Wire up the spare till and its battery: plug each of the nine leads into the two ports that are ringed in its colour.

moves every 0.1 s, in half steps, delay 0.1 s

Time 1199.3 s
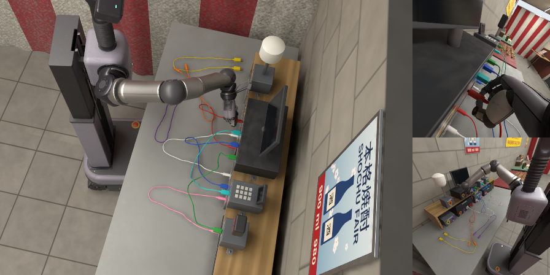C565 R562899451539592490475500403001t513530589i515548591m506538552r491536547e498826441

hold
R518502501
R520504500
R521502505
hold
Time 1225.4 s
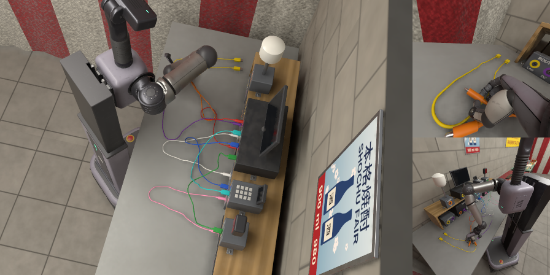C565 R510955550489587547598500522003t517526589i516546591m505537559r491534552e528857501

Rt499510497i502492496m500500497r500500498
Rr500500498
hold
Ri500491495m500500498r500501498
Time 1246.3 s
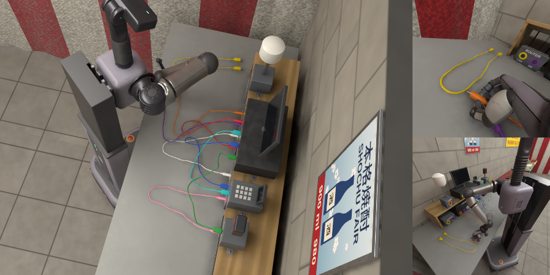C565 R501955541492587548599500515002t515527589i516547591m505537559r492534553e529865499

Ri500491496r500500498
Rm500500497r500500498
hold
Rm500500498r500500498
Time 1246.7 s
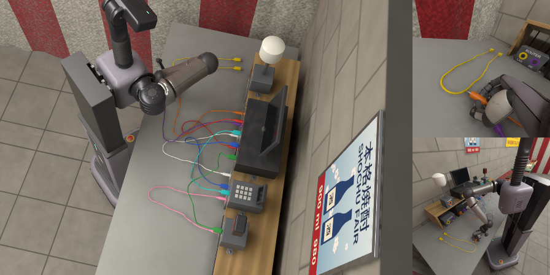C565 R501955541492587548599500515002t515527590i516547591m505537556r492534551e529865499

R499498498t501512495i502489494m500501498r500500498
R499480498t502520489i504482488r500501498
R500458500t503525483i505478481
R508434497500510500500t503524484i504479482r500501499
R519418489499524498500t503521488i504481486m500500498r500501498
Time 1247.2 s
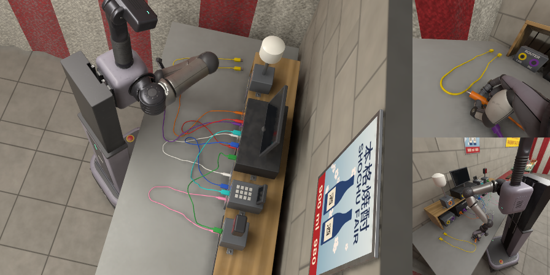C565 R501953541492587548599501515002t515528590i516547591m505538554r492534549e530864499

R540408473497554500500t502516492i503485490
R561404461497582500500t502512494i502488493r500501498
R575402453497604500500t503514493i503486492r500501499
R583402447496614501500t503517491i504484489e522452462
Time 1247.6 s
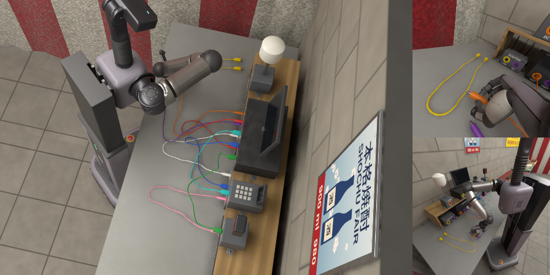C565 R508938537506588547599501486002t514528590i516547592m505538552r492536547e534855493

R584400446496618501500t503519488i504482486m500500501e506418471
R587400446496620501500t503522486i505480484e494398475
R587398449497620500500t504524485i506478482e489392471
R588398451498622501500t504526482i506477480e487396462
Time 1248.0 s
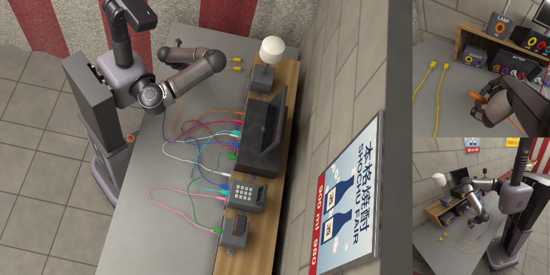C565 R520925529529589536577500437002t515528590i516547591m505538552r492536546e535846490

R588398451498622501500e490410455
R591400451500620503500e487420452
R598408451500612503500e489432454
R603418452500598503500t505524484i506478482e489444458
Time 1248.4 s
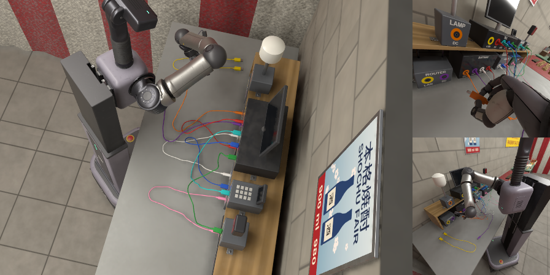C565 R535910520544589510523500403001t514529590i516547591m505538553r492536546e533831483

R606442455501572502500t504520488i505480486e492460466
R604466459501544502500t504522486i505479484
R594486466t504524483i506477481
R582496473t504525482i506476479
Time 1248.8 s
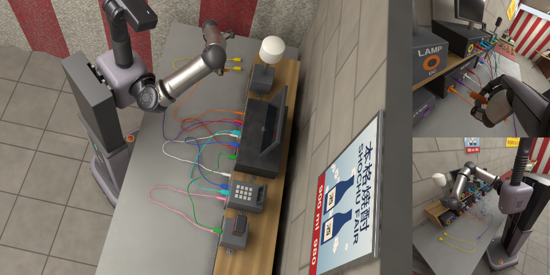C565 R551900512542590491479500402001t515529590i515547592m505538553r492536546e532824477

R556500482499502498500t504524484i506477481
Rt504520488i505480485m500500499
Rt503516491i504484489m500501498r500501499
Rt502512494i503487492m500501499
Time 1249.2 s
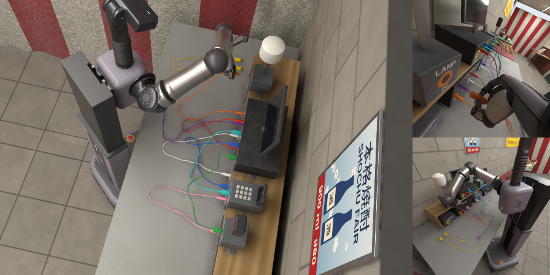C565 R562899508542590489476500403001t515529590i515547592m505538552r492536546e534825474

hold
Rm500499501r500500501
R500498500
R516498498502502503500
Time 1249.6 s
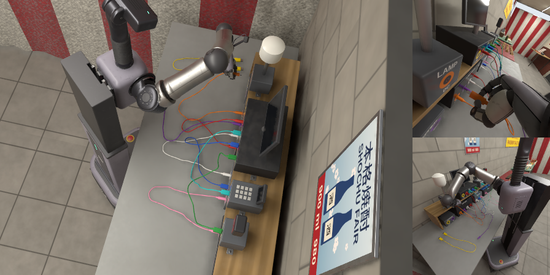C565 R562899508542590489476500403002t515528590i515547592m505538552r492537546e534825474

R534498495503506508500
R546498491503508510500
R547498490504508512500
R535498494
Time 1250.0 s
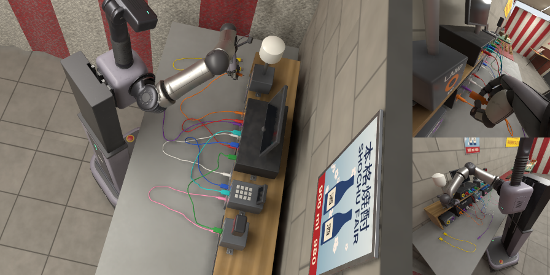C565 R567899507539592489473500404002t515528590i515547592m505538552r492537547e536827473

hold
hold
hold
hold
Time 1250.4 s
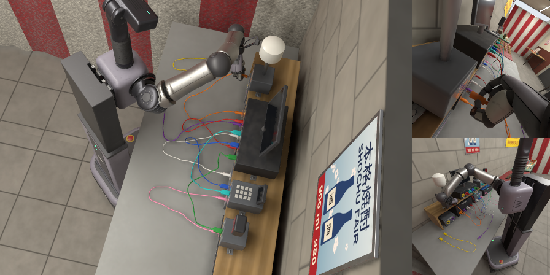C565 R571899506536593490472500404002t515528590i515547592m505538552r492537547e536828472

R506498498498496494500
R512496496497492490500
R518496497497492490500
R516496498
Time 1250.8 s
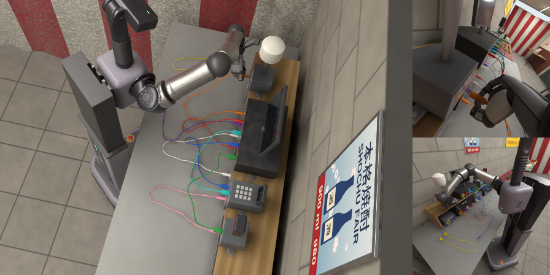C565 R572899506538592489473500404002t515528590i515547592m505538552r492537547e536828472

hold
hold
Rt503514493i503486491
Rt503517491i504484488
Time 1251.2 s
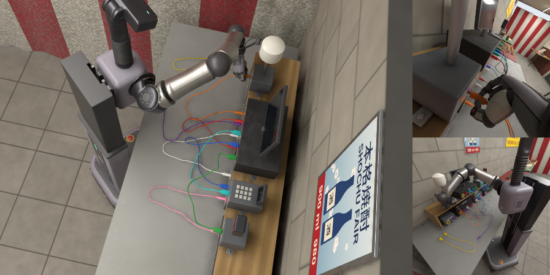C565 R574899506541591490475500403002t515528590i515547592m505538552r492537547e536828472

Rt503520489i504482486
Rt504522487i505480484
R503500500t504525483i506477480r500499500
R508498501t505526481i507476478
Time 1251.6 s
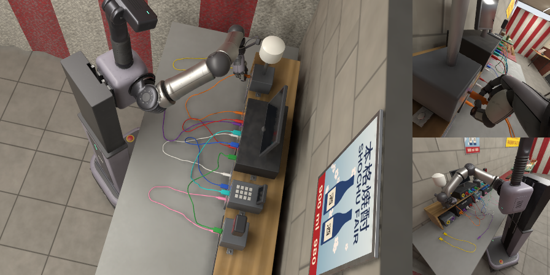C565 R574899506541591490475500403001t515528590i516547592m505538552r492537547e536828472

R514498502
R518498504t505526481
R521500505
R520500503
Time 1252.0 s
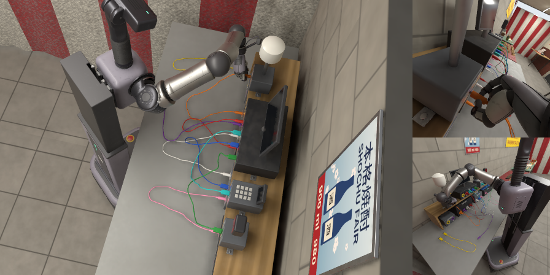C565 R575899506540591490475500403001t515529590i515547591m505538552r492536547e536828473

hold
hold
hold
R503498500
R496498501
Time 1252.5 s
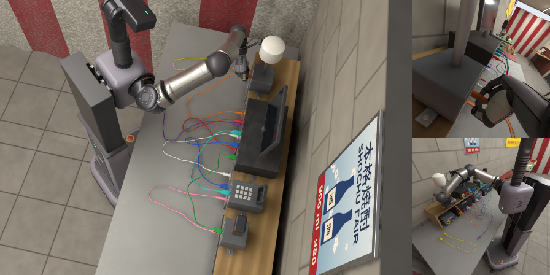C565 R576899506541591490475500403000t515530589i515548592m505538552r492536547e537829473

R494498502
R496498501
hold
hold
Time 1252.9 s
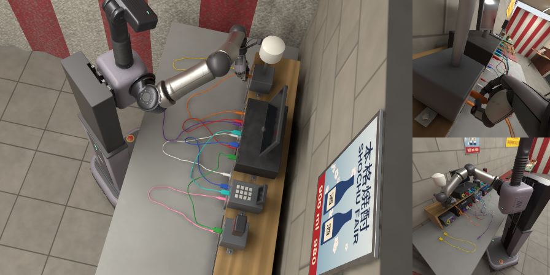C565 R575899506541591490475500403000t516530590i515548592m505538552r492536547e536828473

hold
Rt502514492i504485490
Rt499500500i500499500
Rt500499500i500501500
Rt500498500i500502500
Rt501497499i500503499
Rt500493500i499508499m500499503r500499502
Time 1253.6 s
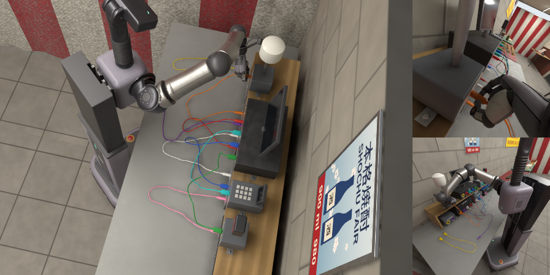C565 R575899506541591490475500403004t515527590i515551592m505538552r492536547e536828473

Rt499491501i499510499m500499505r500498505
Rt498495501i499507500r500498505
Ri500502500m500500505r500499505
Rm500500505r500500504
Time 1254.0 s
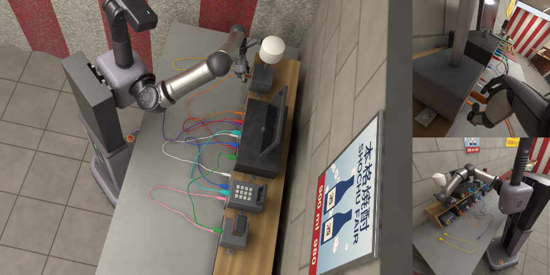C565 R575899506541591490475500403016t515520591i514559591m505537556r492534551e536828473

R490490503i500499500m500500505r500500503
R478472504r500500502
R454458509
R423450514r500500501
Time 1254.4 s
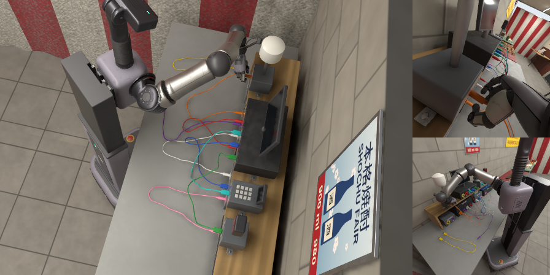C565 R574897506541591490475500403015t514520591i514559591m505536562r492534555e535826473

R397450521e459442508
R379452524e450438517
R368472529499490498500
R365500536499474498500
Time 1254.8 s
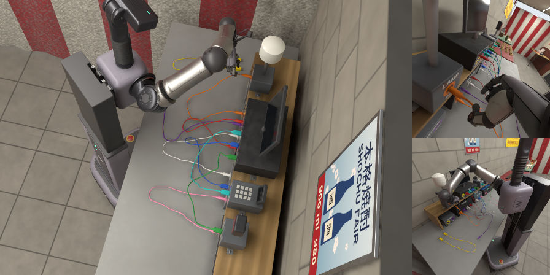C565 R562890509541591490476501403015t514520591i514559591m505537562r492534555e531820473

R371540547499454498500
R382580556500434497500
R390608560500418497500
R396624564500410497500
